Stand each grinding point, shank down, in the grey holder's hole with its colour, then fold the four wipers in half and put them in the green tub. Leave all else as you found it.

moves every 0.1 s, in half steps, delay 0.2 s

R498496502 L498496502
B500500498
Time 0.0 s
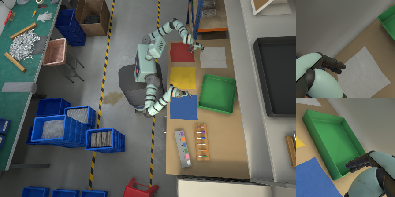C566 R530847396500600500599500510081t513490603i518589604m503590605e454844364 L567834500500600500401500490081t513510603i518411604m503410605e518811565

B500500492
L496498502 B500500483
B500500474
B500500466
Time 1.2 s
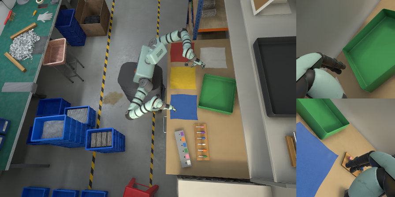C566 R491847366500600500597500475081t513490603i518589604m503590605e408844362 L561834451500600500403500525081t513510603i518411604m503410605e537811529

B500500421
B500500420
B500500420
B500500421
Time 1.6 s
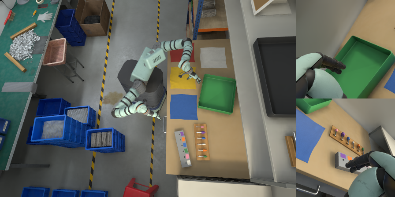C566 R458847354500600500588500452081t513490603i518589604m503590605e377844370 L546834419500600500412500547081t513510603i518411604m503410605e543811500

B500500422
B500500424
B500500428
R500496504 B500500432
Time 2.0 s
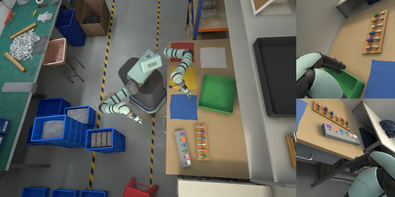C566 R424847350500600500574500433081t513490603i518589604m503590605e349844385 L525834392500600500426500567081t513510603i518411604m503410605e541811472

B500500437
B500500443
B500500450
B500500456
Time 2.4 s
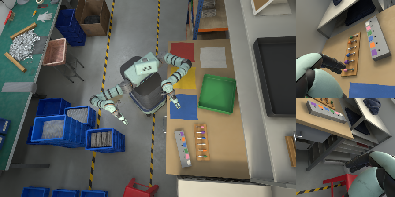C566 R396847353500600500559500419081t513490603i518589604m503590605e329844403 L504834374500600500441500580081t513510603i518411604m503410605e535811450

B500500463
B500500471
B500500479
B500500487
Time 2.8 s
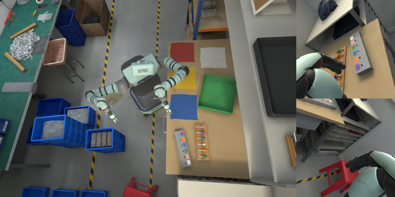C566 R380847357500600500549500413081t513490603i518589604m503590605e319844414 L489834366500600500451500587081t513510603i518411604m503410605e529811437

hold
B504497500
B510492501
B517487500
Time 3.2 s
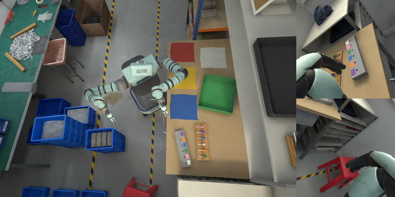C566 R377846359500600500547500412081t513490603i518589604m503590605e317844416 L486834364500600500453500588081t513510603i518411604m503410605e528811434

B523483500
B530478500
B535474500
B540470500
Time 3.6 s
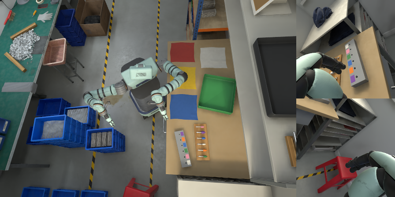C566 R375847346500600500547500412081t513490603i518589604m503590605e315844404 L484834352500600500453500588081t513510603i518411604m503410605e526812421

B544467500
B548464500
B551461500
B553460500
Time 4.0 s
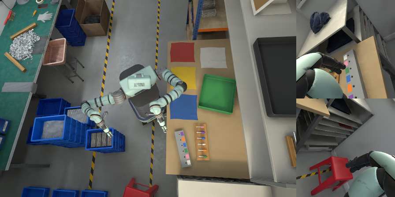C566 R371847322500600500547500412081t513490603i518589604m503590605e312844380 L481834328500600500453500588081t513510603i518411604m503410605e522812397

B554459500
B554459500
B554459500
B554460500
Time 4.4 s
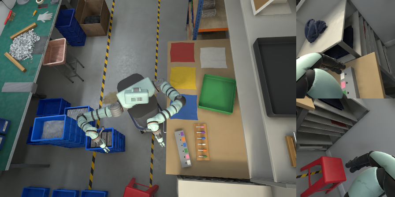C566 R366847292500600500547500412081t513490603i518589604m503590605e307844350 L476834297500600500453500588081t513510603i518411604m503410605e518811368

B552461500
B549463500
B545466500
B541469500
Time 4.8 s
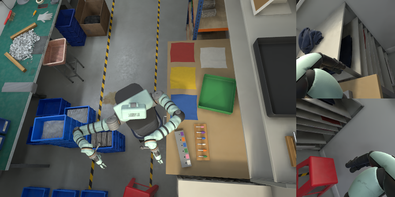C566 R362847263500600500547500412081t513490603i518589604m503590605e303844321 L472835268500600501453500588081t513510603i518411604m503410605e513811339

B536472500
B531477500
B526481500
B519486500
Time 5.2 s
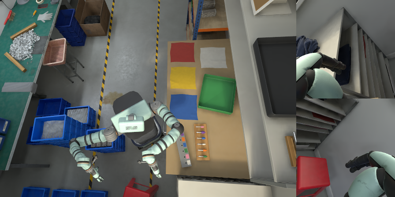C566 R359847242500600500547500412081t513490603i518589604m503590605e300844301 L468834248500600500453500588081t513510603i518411604m503410605e510811319

B512491500
B506495500
hold
hold
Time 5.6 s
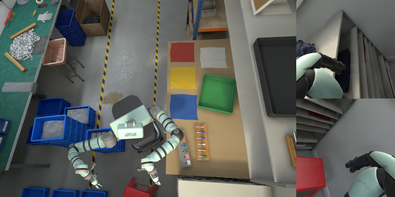C566 R358847235500600500547500412081t513490603i518589604m503590605e298844294 L467834241500600500453500588081t513510603i518411604m503410605e509811311

hold
hold
hold
hold
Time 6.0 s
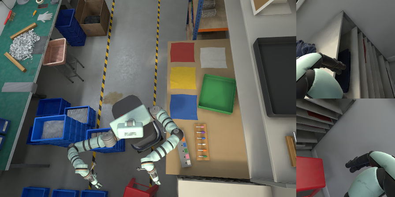C566 R358847235500600500547500412081t513490603i518589604m503590605e298844293 L467834241500600500453500588081t513510603i518411604m503410605e509811311

hold
hold
L502498502
L504504498500500506500
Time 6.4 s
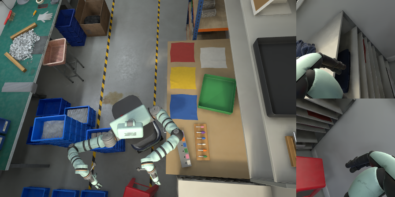C566 R358847235500600500547500412081t513490603i518589604m503590605e298844293 L467834241500600500453500588081t513510603i518411604m503410605e509811311

L506512494499498512500
L511518491497496518500e520520501
L515524487494496526500e528524504
L521530483494494534500e540538507
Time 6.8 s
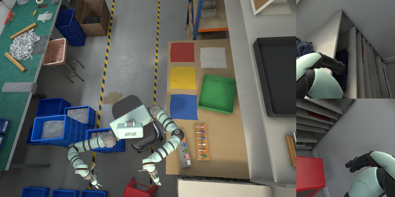C566 R358847235500600500547500412081t513490603i518589604m503590605e298844293 L468837239492600499451497587081t513510603i518411604m503410605e512814311

L525534480491492539500e544544507
L530538474487490543500e547550513
L536540472485490547500e551558518
L548536471481490549500e554562526
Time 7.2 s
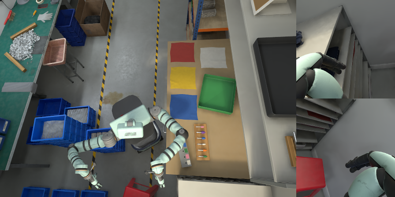C566 R358847235500600500547500412081t513490603i518589604m503590605e298844293 L472845233464593491449488585081t513510603i518411604m503410605e521823314

L573508459464486532500e550550534
L600474449443484506500e543540537
L614452452435488487500e539528543
L619442466432492475500e537528545
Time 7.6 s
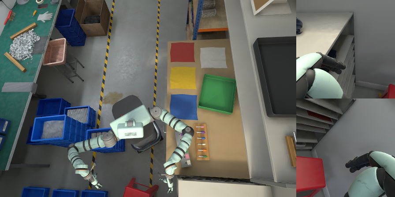C566 R358847235500600500547500412081t513490603i518589604m503590605e298844294 L488847223447577464443499582081t513510603i518411604m503410605e533834322

L615438484430496467500e537530549
L604440503433502459500e534530553
L589446522440510448500e530526554
L571458539446514438500e528524558
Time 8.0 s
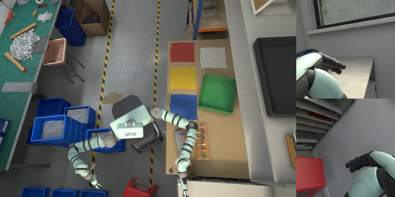C566 R358847235500600500547500412081t513490603i518589604m503590605e298844294 L513834217464559428448552568081t513510603i518411604m503410605e541839333

L564470555456518445500e526522560
L571480569468526466500e521518568
L576490584481530481500e519512576
L573508597497532486500e513502573
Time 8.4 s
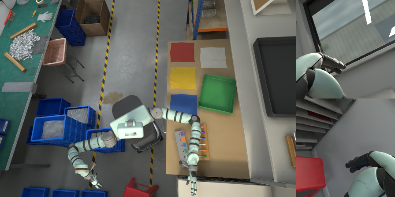C566 R358847235500600500547500412081t513490603i518589604m503590605e298844293 L529828228471545415483585550081t513510603i518411604m503410605e547843348

L565534605515532485500e509502569
L558546612527530486500e503494566
L556562614541526489500e498490562
L556560618549520491500e496484558
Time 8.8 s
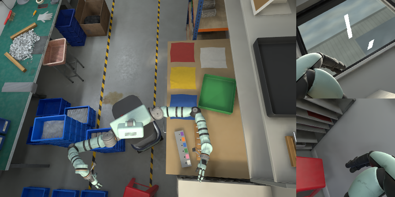C566 R358847235500600500547500412081t513490603i518589604m503590605e298845293 L544835250458555427505581558081t513510603i518411604m503410605e549842365

L554560622554512496500e494486552
L550552622558506498500e491484547
L546544618558502502500e489480537
L540534611556496504500e490484531
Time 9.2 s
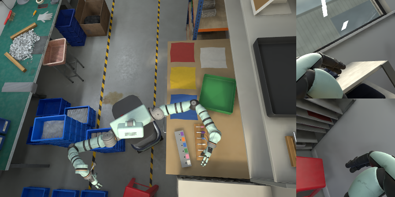C566 R358846235500600500547500412081t513490603i518589604m503590605e298844294 L555849278455579459515552584081t513510603i518411604m503410605e547838378

L533522601552492506500e490488527
L526514588546490505500e493488520
L519506576538490505500e493488516
L514502559530490506500
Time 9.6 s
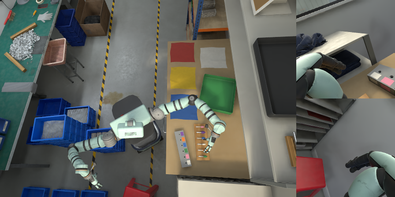C566 R358846235500600500547500412081t513490603i518589604m503590605e298844293 L563856301453587489509517598081t513510603i518411604m503410605e545834386

L509500541522492506500
L504498524514496501500
L501498512
hold
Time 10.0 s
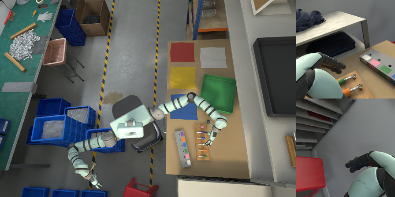C566 R358847235500600500547500412081t513490603i518589604m503590605e298844293 L566857311450587501502500600081t513510603i518411604m503410605e543832388

hold
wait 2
L496496502
L496494504
hold
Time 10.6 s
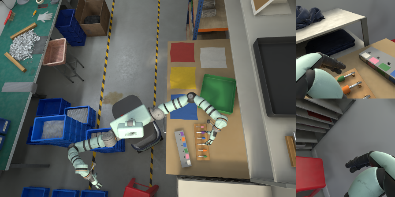C566 R358847235500600500547500412081t513490603i518589604m503590605e298844293 L566857311450587501503500600081t513510603i518411604m503410605e543832388

L498496502
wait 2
L498500500t500499500i500501500m500501500
L498504498t500498501i500502501m500503500
L500512496t500493502i500505501m500504500
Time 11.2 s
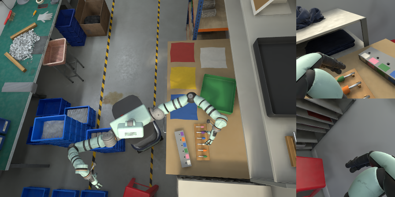C566 R358847235500600500547500412081t513490603i518589604m503590605e298844293 L565857311450587501503500600081t513510603i518411604m503411605e543832389

L500520494t500494501i500505501m500502500
L501524490i500505500m500505500
L501526490t500496501i500502501m500502500
L503528490t500485501i500509501m500506500
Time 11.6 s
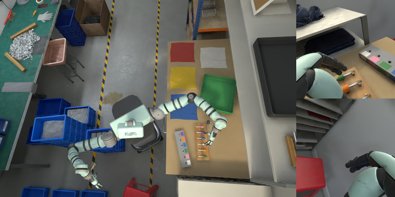C566 R358847235500600500547500412081t513490603i518589604m503590605e298844293 L566862309450587501503500600075t513503605i518418606m503415605e544833388

L501530490t500497500i500505500m500504500
L501528488t500496499i500507499m500505500
L503528488t500501499i500500499m500507500
L503528490t500494499i500502499m500510500
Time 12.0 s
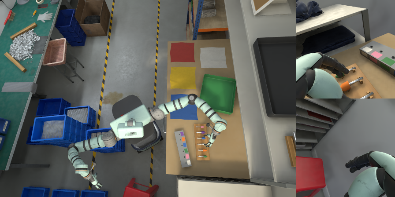C566 R358847235500600500547500412081t513490603i518589604m503590605e298844293 L566869307450587501503500600061t513496605i518425606m504420605e545836386

L501528490t500496500i500503500m500507500
L501526490i500505500m500505500
L501522492t500497500i500505500m500505500
L500514496i500504500m500505500
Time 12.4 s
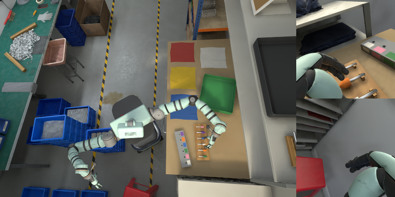C566 R358847235500600500547500412081t513490603i518589604m503590605e298844293 L567876304450587501503500600051t513492605i518428605m504429605e546839384

L500506498i500505500
Lt500497500
Lt500493499i500505499m500503499
Lt500499500i500501500m500501500
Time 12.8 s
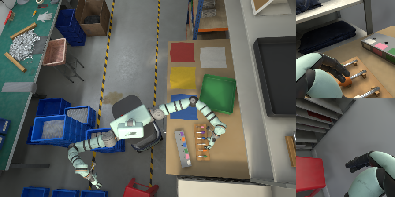C566 R358847235500600500547500412081t513490603i518589604m503590605e298844293 L568878303450587501503500600043t513489605i518434605m504434605e547840383

Lt500499500
L498498502
L498500502
L496504500500500496500
L494512500499500492500t500495500i500504500m500502500
